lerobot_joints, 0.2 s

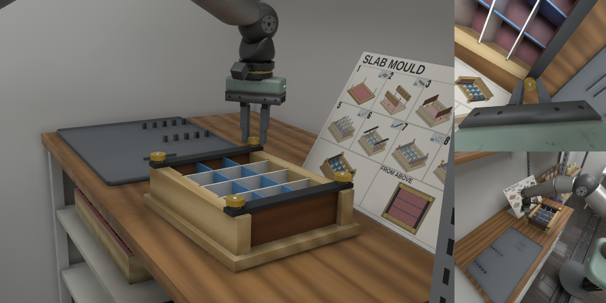R joints -6 54 -3 65 3 60 140, 700 50 106, 0 0 -100, -67 74 0, 25. Torso joints 583. Base. Camera 128 -878 400, 46 84 -29, 88 -48 2
{"j1.pos": -5.7, "j2.pos": 54.3, "j3.pos": -2.8, "j4.pos": 65.3, "j5.pos": 2.8, "j6.pos": 60.5, "j7.pos": 140.4, "grip.pos": 23, "t1.pos": 583.5, "forward.pos": 0.0, "left.pos": 0.0, "turn_left.pos": 0.0}

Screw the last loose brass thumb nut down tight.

{"j1.pos": -7.4, "j2.pos": 54.4, "j3.pos": -6.0, "j4.pos": 65.6, "j5.pos": 5.4, "j6.pos": 60.2, "j7.pos": 159.4, "grip.pos": 0, "t1.pos": 585.4, "forward.pos": 0.0, "left.pos": 0.1, "turn_left.pos": 0.0}
